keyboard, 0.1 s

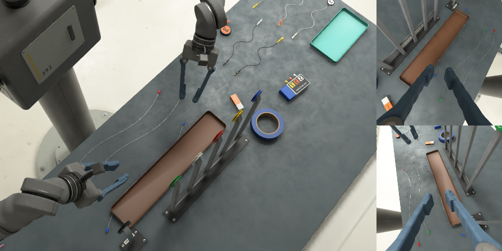R -107 1036 282, 55 72 42, 60 1 -80, 27. L 87 1098 545, -17 80 -58, -96 -1 27, 24. Camera 1284, 7 92 38, 100 -8 0

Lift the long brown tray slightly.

R> a1 f24 s2 k1 q1 j1 L> a1 f23 s7 i1 e1
